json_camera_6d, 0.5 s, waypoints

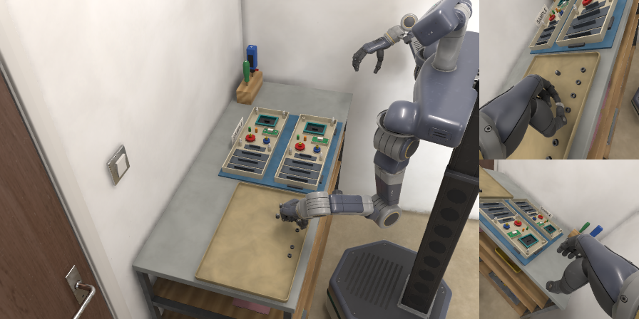R 524 -374 1884, -16 82 55, -99 -12 -11, 66, tips 14 6 125, 21 87 126, 4 87 125, -12 88 122, -28 89 109. L 192 217 1537, 5 75 66, 51 55 -66, 1, tips 18 -34 106, 19 -56 108, 7 -43 65, -10 -41 57, -21 -41 52. Base. Camera 1228, -5 -75 -66
{"right": {"position": [0.524, -0.374, 1.884], "rotation": [0.026, 0.556, -0.831, -0.987, -0.117, -0.109], "gripper": 0.066, "thumb": [0.014, 0.006, 0.125], "index": [0.021, 0.087, 0.126], "middle": [0.004, 0.087, 0.125], "ring": [-0.012, 0.088, 0.122], "little": [-0.028, 0.089, 0.109]}, "left": {"position": [0.192, 0.217, 1.537], "rotation": [0.859, -0.369, 0.354, 0.510, 0.551, -0.661], "gripper": 0.001, "thumb": [0.018, -0.034, 0.106], "index": [0.019, -0.056, 0.108], "middle": [0.007, -0.043, 0.065], "ring": [-0.010, -0.041, 0.057], "little": [-0.021, -0.041, 0.052]}, "base": [0.000, 0.000, 0.000]}

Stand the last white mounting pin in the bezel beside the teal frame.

{"right": {"position": [0.524, -0.374, 1.884], "rotation": [0.026, 0.556, -0.831, -0.987, -0.117, -0.109], "gripper": 0.066, "thumb": [0.015, 0.006, 0.125], "index": [0.021, 0.087, 0.126], "middle": [0.004, 0.087, 0.125], "ring": [-0.012, 0.089, 0.122], "little": [-0.027, 0.090, 0.109]}, "left": {"position": [0.200, 0.120, 1.585], "rotation": [0.860, -0.370, 0.352, 0.508, 0.552, -0.661], "gripper": 0.000, "thumb": [0.018, -0.040, 0.104], "index": [0.020, -0.049, 0.105], "middle": [0.007, -0.044, 0.063], "ring": [-0.010, -0.042, 0.056], "little": [-0.022, -0.042, 0.051]}, "base": [0.000, 0.000, 0.000]}
